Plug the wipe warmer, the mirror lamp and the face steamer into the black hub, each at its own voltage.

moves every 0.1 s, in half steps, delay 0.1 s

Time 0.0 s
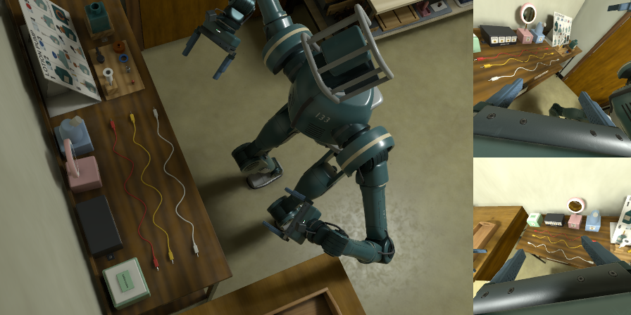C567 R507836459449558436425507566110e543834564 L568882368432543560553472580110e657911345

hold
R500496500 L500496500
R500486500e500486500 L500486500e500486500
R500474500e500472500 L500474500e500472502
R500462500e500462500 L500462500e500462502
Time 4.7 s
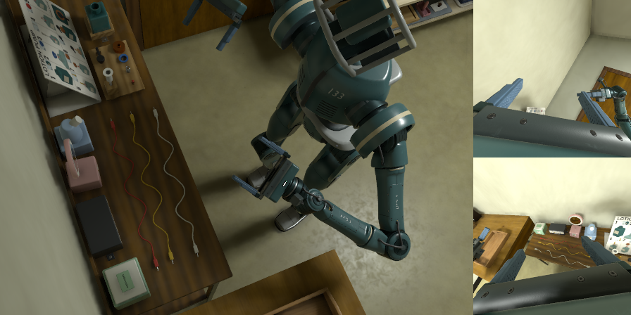C567 R507798460449558436425507566110e543796564 L536816378415461534548464580110e649866339

L458604452507458459500e495486493
L471618457501460454500e495486493
L483628460496462448500e495486493
L498632466492468445500e497486492
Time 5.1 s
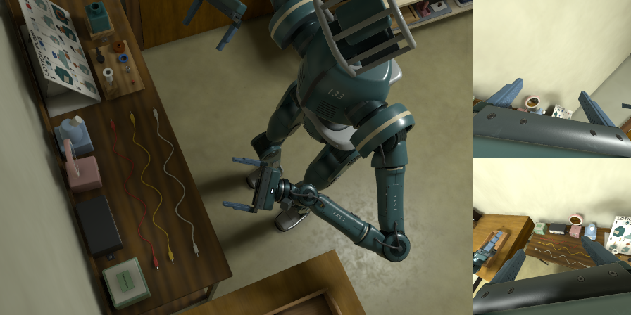C567 R507799459449558436425507566110e543796564 L527838368401486503509451587110e648864338

L515636470489472443500
L529630475488478443500
L540622479486482443500
L547610485486486445500
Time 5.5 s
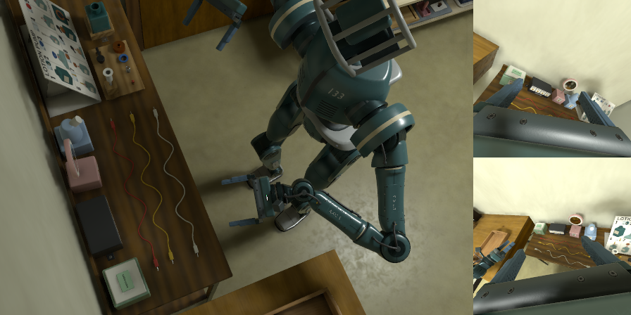C567 R507799459449558436425507566110e543796564 L531869361407531480470465589110e648860336

L551598488486490449500
L551582490487494455500
L549568490490496461500
L543554493492496467500
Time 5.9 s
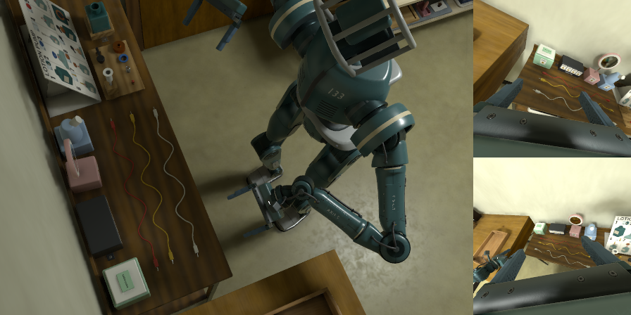C567 R507799459449558436425507566110e543796564 L542889359424558470456488589110e648859336

L534538496493498475500
L524526497494498483500
L516516498497498488500
L506506499500500496500
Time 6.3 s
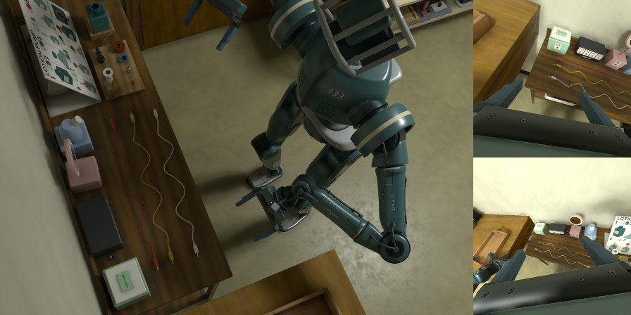C567 R507798460449558436425507566110e543796564 L549896358436569466453500588110e647859336

hold
hold
hold
R500502498500498500500
R504502496498494498500
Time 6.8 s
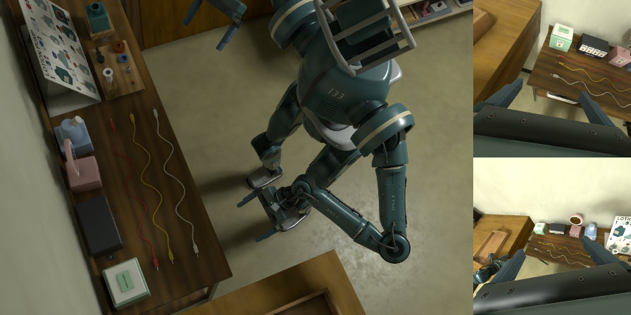C567 R507799459449558436425507566110e542796564 L549897358436569466453500588110e647859336

R507504491493488495500e499512506
R509506487489482493500e499520510
R510506483483476494500e493532513
R514502478479472492500e489538513
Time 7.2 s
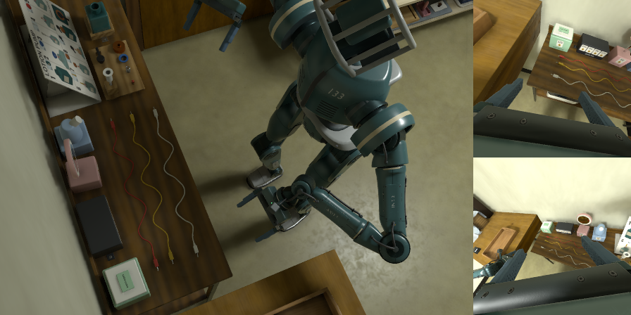C567 R508800457458555428419513557110e542798565 L549897358436569466453500588110e647859336

R517496476473468493500e487542512
R517488474465468494500e485550512
R513478474455468493500e483558510
R505468475447470494500e481564508
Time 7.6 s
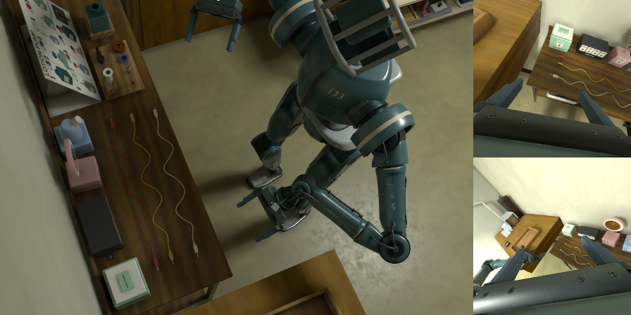C567 R512798452479539410410527533110e540807567 L549897358436569466453500588110e647859336

R496460480441476495500e476570503
R482456486437486495500e472576497
R465458490435496491500e469576489
R445468492438506489500e464574484
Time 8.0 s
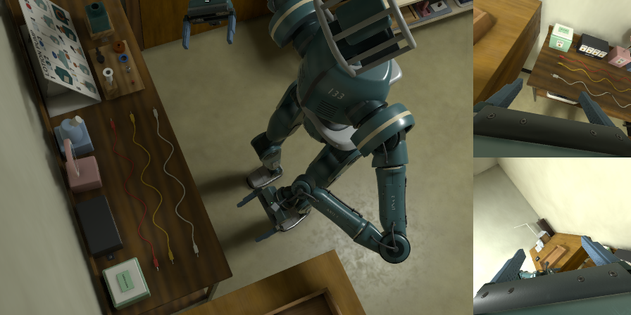C567 R510790448495496400408539503110e535822568 L549897358436569466453500588110e647859336

R427486492446518484500e463574474
R416510485455526477500
R412542474469532471500e459572454
R415578457486536467500e460564450
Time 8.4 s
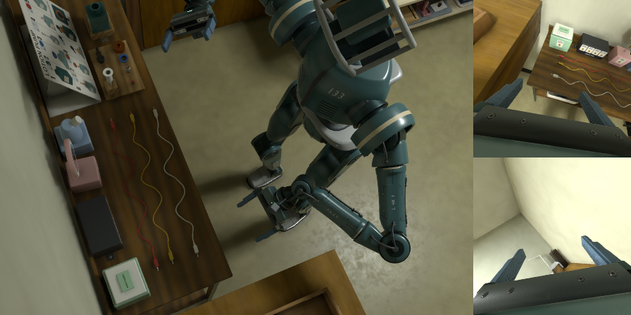C567 R494788446479462410414552498110e527838562 L549897358436569466453500588110e647859336

R425618438508536463500e459558440
R447646425528532465500e461550436 L500500500
R475668422545524469500e465540438
R500682430557518473500e471534441
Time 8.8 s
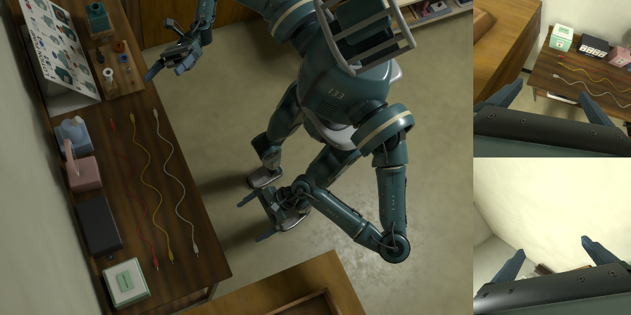C567 R480814432450479416432570523110e518850550 L549897358436569466453500588110e647859336

R516684450566514476500e476522450
R527680473570510482500e481514458
R534672496571506486500
R534658516567506488500
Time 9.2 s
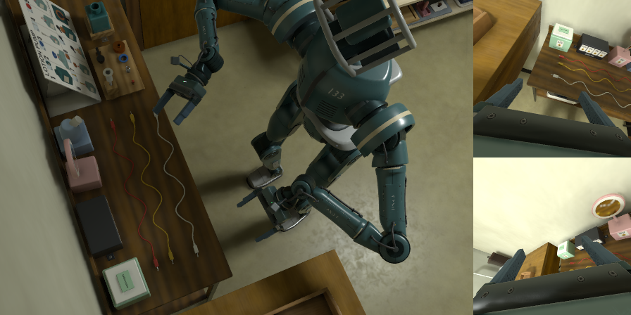C567 R484853423442526423447559560110e513856539 L549897358436569466453500588110e647859336

R532636535563506491500
R531620545560504493500
R526600549554502496500
R524584552548502497500
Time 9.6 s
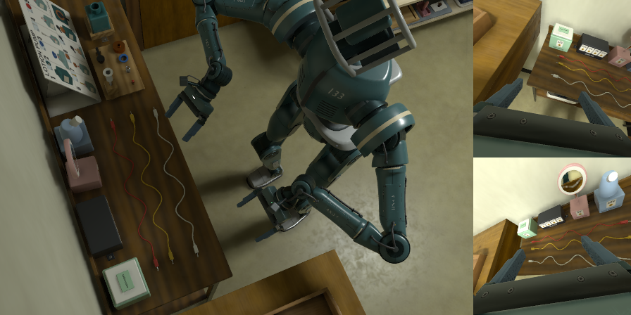C567 R490881430442560445452529583110e512858534 L549897358436569466453500588110e647859336

R520564548540502497500
R517550542534500498500
R514538535526500497500
R511524523518500498500
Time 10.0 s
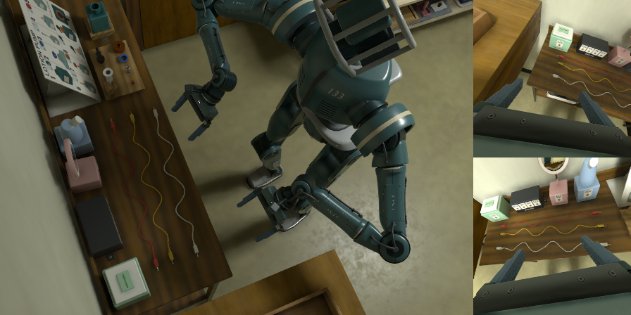C567 R494895440443574465453505588110e511860533 L549897358436569466453500588110e647859336

R506514513510500499500e495492494
R502504504504500500500e496494496
hold
R500500500
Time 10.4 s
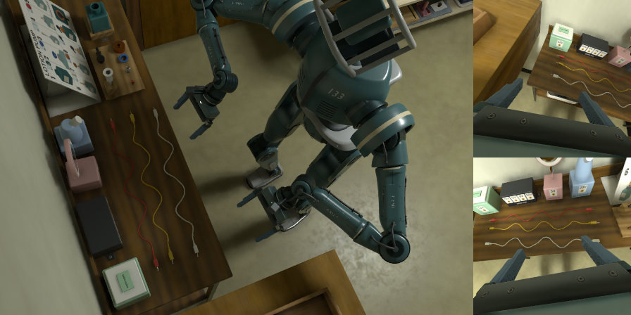C567 R495897442443577470453500588110e511859532 L549897358436569466453500588110e647859336

hold
B501500500
B507498503
B518494508
B531489514
B542485518
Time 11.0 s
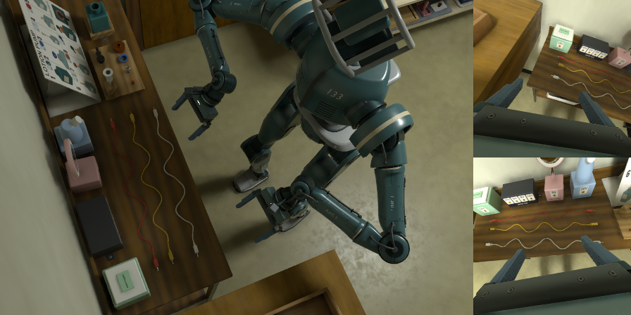C567 R491897439444576469451500587110e502859528 L547896356437569465452500588110e643859335

B551482522
B557481525
B560480526
B559480526
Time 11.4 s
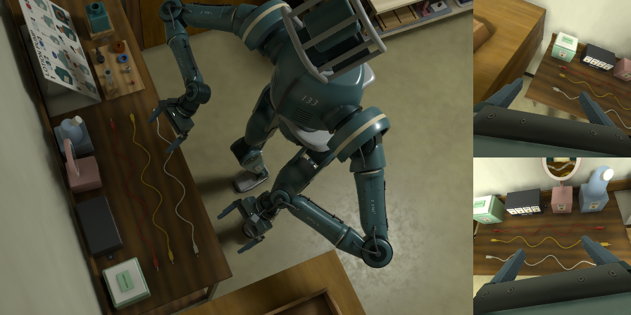C567 R470897425446576465446500584110e474859513 L531897345439569461446500584110e628859330

B556481525
B549483522
B541486518
B529490513
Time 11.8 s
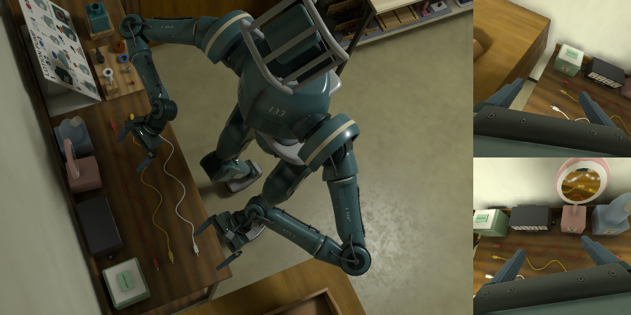C567 R451897409449577462440500580110e454859501 L517897334442569457441500581110e617859326

B517494508
hold
hold
hold
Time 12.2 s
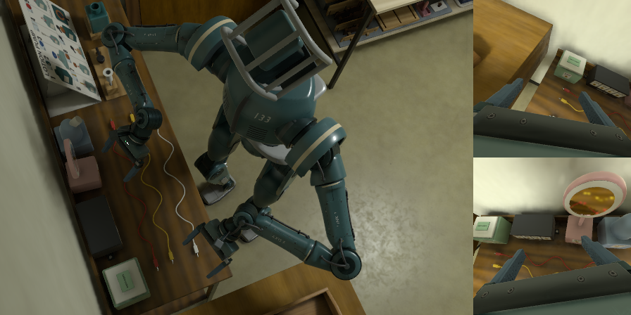C567 R444897403450577460438500579110e443859494 L511897329443569456439500579110e612859324

hold
hold
hold
hold
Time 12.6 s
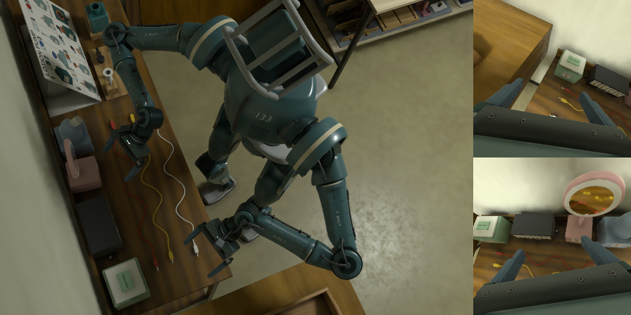C567 R444897403449577460438500579110e444859494 L512897329443569456439500579110e612859324

R501502506500506500460 L496506502502494500460
R499508512500512500460 L489514507502488500460
R502514522500522498460 L481524512504478500460
R504518532500530498460 L476532517506470497460
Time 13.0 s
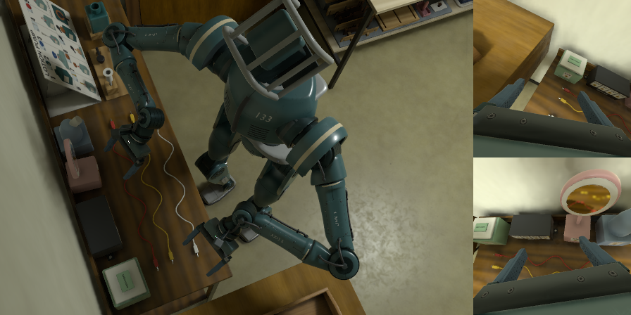C567 R444898404448576462442500581098e444860494 L511898330445570454435499576100e609861324

R502520536500534498460 L474538521506464497460
R500520538500536498460 L472538521506462499460
R502522538500536498465 L472540521508462499463
R504522538500536498500 L474542521508462497500
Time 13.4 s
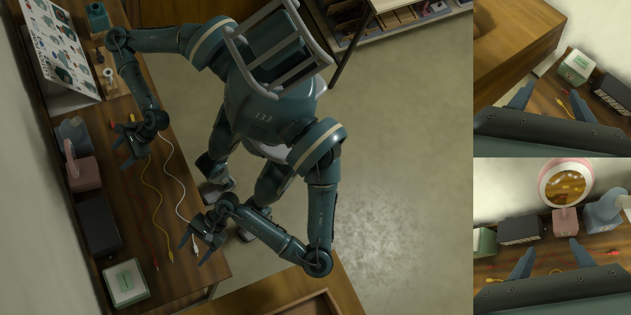C567 R445902411442577475462502593062e446864493 L505905334458572445419498558064e594872328

R504522538500536498500 L476544521506462497500
R504522538500536500500 L474544523506464497500
R504522536500536500500 L474544523508464497500
R506524536500536498500 L474542521508464499500
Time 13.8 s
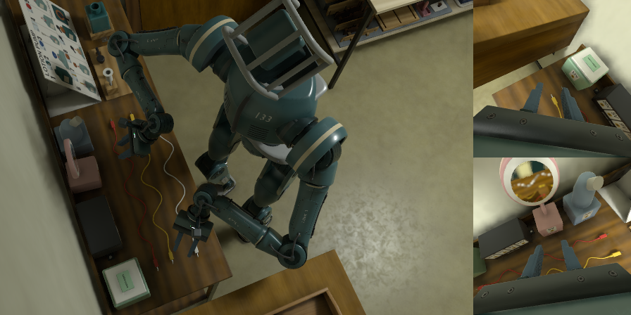C567 R446907420438578493491502600036e448869492 L499916340478576439405497530036e575883339

R506524536500538498500 L476542521506462499500
R506524536500536498500 L476542521506464497500
R506524536502536498500e493494495 L476544523508464499500
R506526536502536498500e478470486 L476546523508464499500
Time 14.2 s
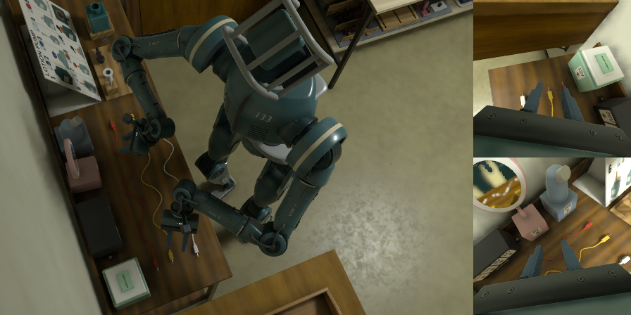C567 R447912427439579507515503599036e450873492 L495924344494578438400498506036e566887347

R504524536500536498500e477464489 L478546523506464499500
R506524538500536498500e483472494 L478544523506464497500
R506522536500536498500e491484495 L484540520506472497500
R508524533500536498500e496492498 L487534514504480500500
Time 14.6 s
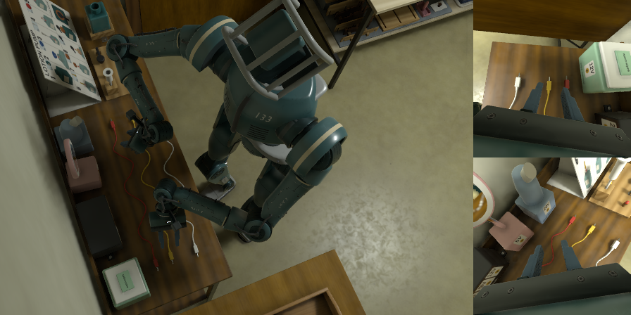C567 R448917435444580523541502591036e446867489 L490933348512581443402499479036e555889358

R510526533500536498500e498498504 L493524507
R510526533500536498500e501502508 L498512502
R510526535500536496500e503502508 L500504500500500500500
R508526533500536496500e499496508
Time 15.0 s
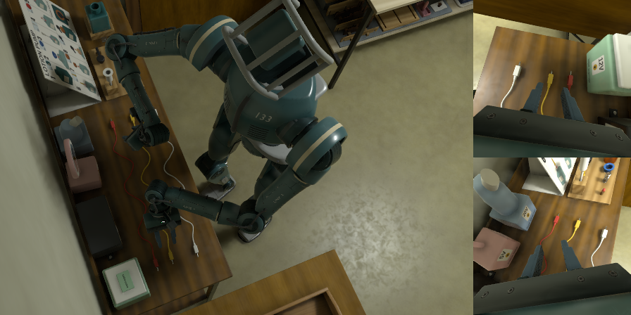C567 R450923442453580537564502577036e446866490 L488939350517582445405500470036e552889362

R508526531500536498500e497492506
R510526531500538498500e496490504
R512528531500538498500e497490506
R510528531500536498500e497490508
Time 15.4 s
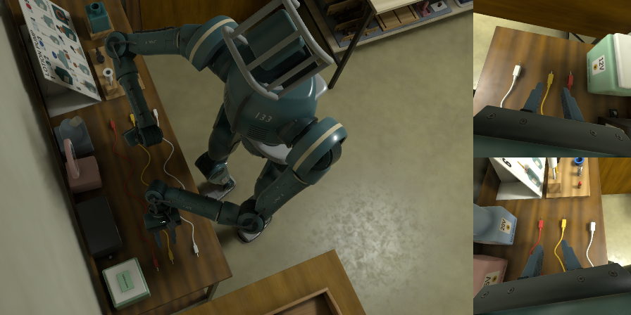C567 R452928449467581547582501557036e446865491 L488939350517582445405500470036e551889362

R507526527500530498500e501496512
R506524521500526498500e503502512
R506522513500516500500
R503516506500508500500
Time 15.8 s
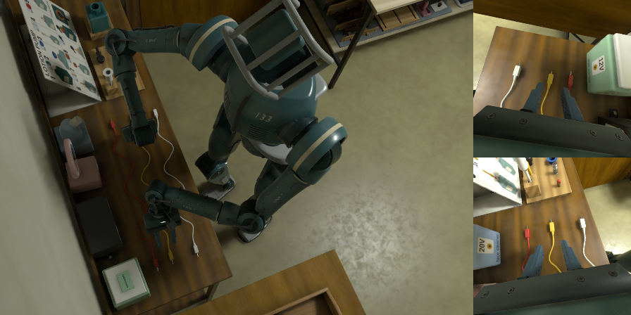C567 R454935455481582554594500534036e446864493 L488939350517582445405500470036e552889362

hold
hold
hold
R500500500
hold
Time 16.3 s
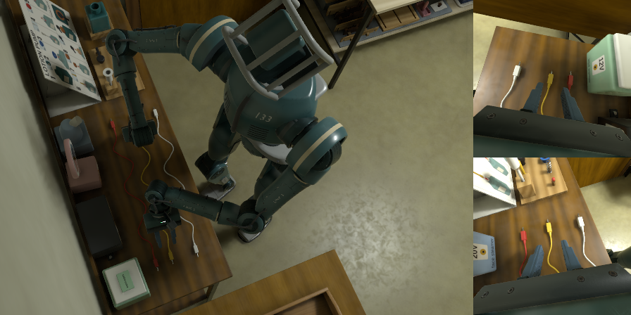C567 R454936456482582554595500532036e446864493 L488939350517582445405500470036e552889362

hold
R495506511500500500492 L504508496500500500492
R489514523 L505516491
R480526540500502500500 L510530485500498500500
R477538549 L512538481
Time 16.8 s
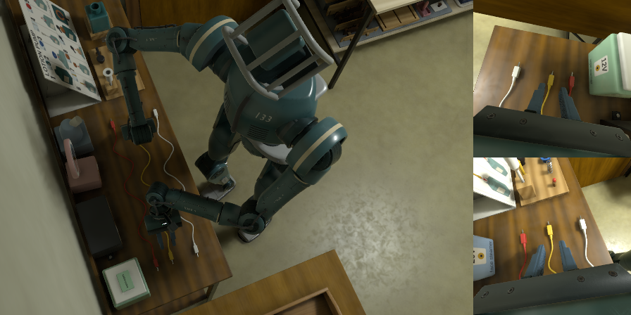C567 R452938459482582554595500532028e446864495 L489941349517582445405500470028e552890362

R481546544500502500500 L514538478
R487546532 L512534479
R492536521 L508526483
R495526513 L503520490
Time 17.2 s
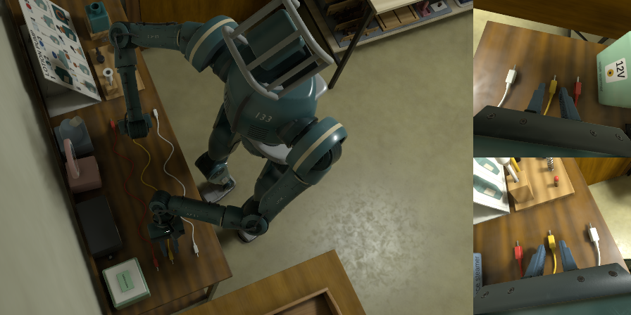C567 R448947468482582555595500531028e448864501 L492949344518582445405500469028e555891362

R497516508 L501512494
R498510504
L500502498
hold
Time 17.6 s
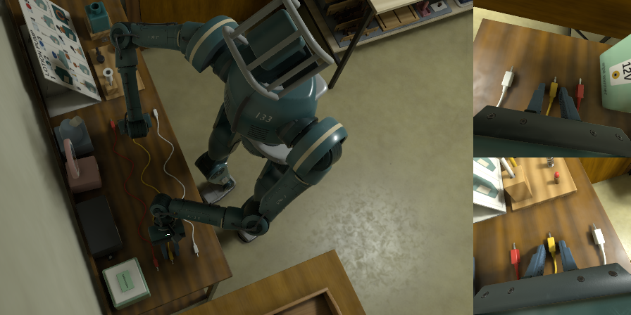C567 R448950469482582554595500531028e449865501 L492951343518582445405500469028e555891362

hold
hold
hold
R500502502500500498473 L500500500500500500472
R500498502 L500498502
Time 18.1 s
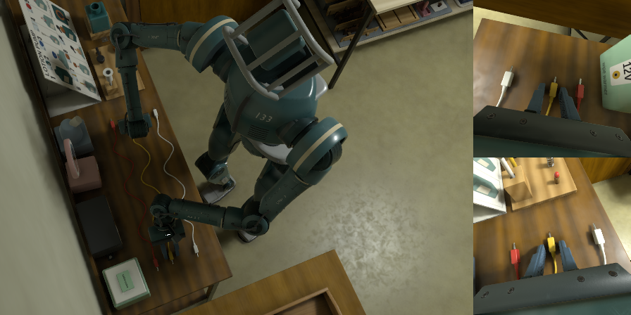C567 R448950469482582554595500531026e449865501 L492951343518582445405500469028e555891362

R502490500500498500500 L498488504500502500500
R501478494500496500500 L497474508500504500500
R502462482500490500500 L495460509500510500500
R503454472500484500500 L495452509500516500500
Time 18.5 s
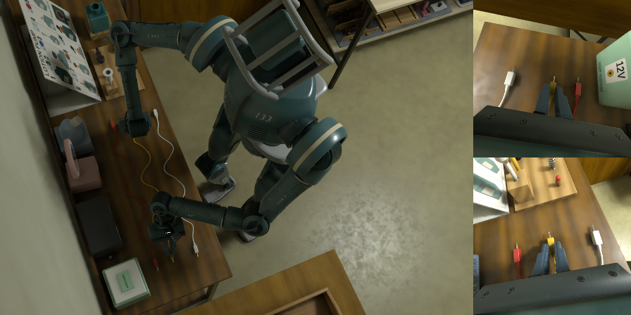C567 R448947468481582554594500533011e448864502 L492947345516582445404500471011e555891361

R503462459500476500500 L496460500500526500500
R502476449500470500500 L495476493500532500500
R502488443502466500500 L494488485500536500500
R499492442500464500500 L494492483498538500500
